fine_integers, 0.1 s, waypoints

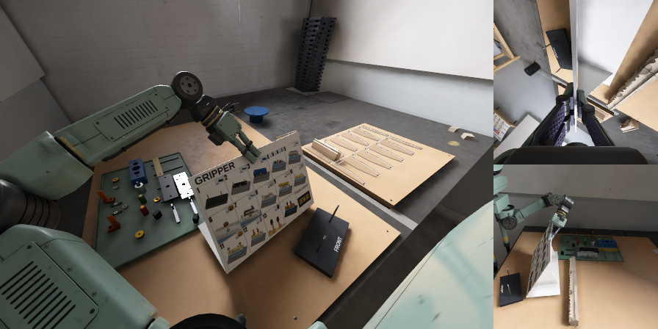R 582 -276 282, -37 -56 -74, 86 10 -50, 2. Base. Camera 230 -44 577, 67 -41 -62, -52 -86 0
58159,-27591,28177,17540,22885,-11133,246,0,0,0

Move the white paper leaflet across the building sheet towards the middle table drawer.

59517,-33082,28177,17606,22787,-11123,24,-29,-13,-1
